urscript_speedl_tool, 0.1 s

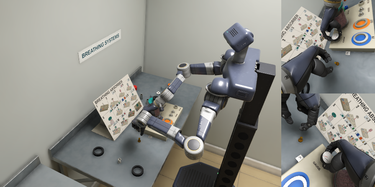R 77 1025 1198, 0 100 0, -99 0 11, 39, tips 13 20 124, 25 73 126, 6 74 125, -11 43 56, -22 42 51. L 31 999 1053, 0 100 0, 24 0 -97, 20, tips 15 -30 124, 24 -64 125, 6 -64 125, -10 -40 66, -21 -39 59. Base. Camera 1928, 2 56 83, 100 -3 0

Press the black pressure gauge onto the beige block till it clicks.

speedl(in_tool([-0.004, 0.001, 0.032, 0.00, 0.00, 0.00]), a=5) # right
rq_move(191) # right
set_thumb([0.000, 0.000, 0.000]) # right
set_index([0.000, 0.000, 0.000]) # right
set_middle([0.000, 0.000, 0.000]) # right
set_ring([0.000, 0.000, 0.000]) # right
set_little([0.000, 0.000, 0.000]) # right
speedl(in_tool([0.000, 0.000, 0.000, 0.00, 0.00, 0.00]), a=5) # left
rq_move(203) # left
set_thumb([0.000, 0.000, 0.000]) # left
set_index([0.000, 0.000, 0.000]) # left
set_middle([0.000, 0.000, 0.000]) # left
set_ring([0.000, 0.000, 0.000]) # left
set_little([0.000, 0.000, 0.000]) # left
set_base([0.000, 0.000, 0.00])
